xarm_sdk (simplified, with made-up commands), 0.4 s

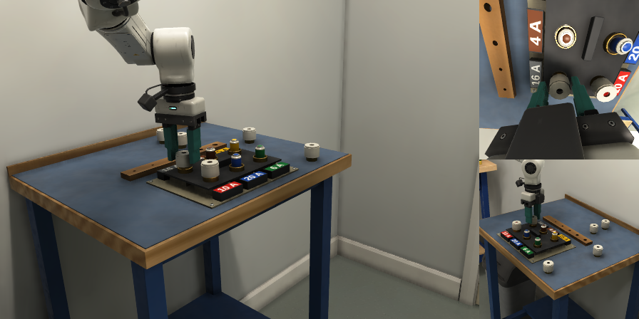R 647 -76 62, 0 0 -100, -97 25 0, 43. Base. Camera 334 826 373, 20 -93 -32, -98 -20 -3
arm.set_servo_cartesian([647.2, -76.0, 61.9, 180.0, -0.2, -104.7])
arm.set_gripper_position(391)
base.move(0.0, 0.0, 0.0)

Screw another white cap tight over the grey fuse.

arm.set_servo_cartesian([647.6, -76.0, 61.0, 179.9, -0.2, -48.7])
base.move(0.1, 0.2, 0.0)
